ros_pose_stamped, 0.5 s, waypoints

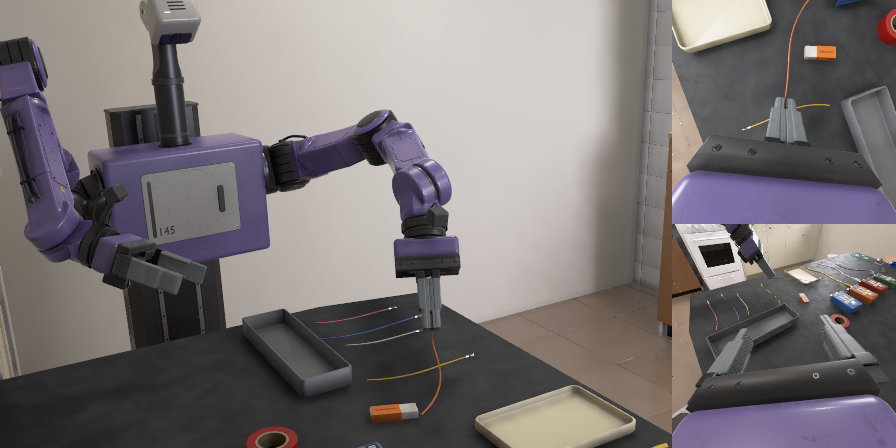R 553 -150 157, 62 71 -33, 78 -58 22, 94. L 747 150 78, 48 -28 -83, -54 -84 -2, 3. Camera 1538 -418 503, -85 45 -27, 48 87 -6
right_pose: {position: {x: 0.5534, y: -0.1500, z: 0.1575}, orientation: {x: -0.698, y: -0.422, z: -0.551, w: 0.176}}
right_gripper: {position: 0.0940}
left_pose: {position: {x: 0.7465, y: 0.1503, z: 0.0780}, orientation: {x: 0.917, y: -0.271, z: 0.282, w: 0.071}}
left_gripper: {position: 0.0028}

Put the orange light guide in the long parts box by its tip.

right_pose: {position: {x: 0.5531, y: -0.1502, z: 0.1575}, orientation: {x: -0.699, y: -0.421, z: -0.551, w: 0.175}}
left_pose: {position: {x: 0.5622, y: 0.0475, z: 0.1034}, orientation: {x: 0.961, y: -0.058, z: 0.272, w: 0.013}}
left_gripper: {position: 0.0000}
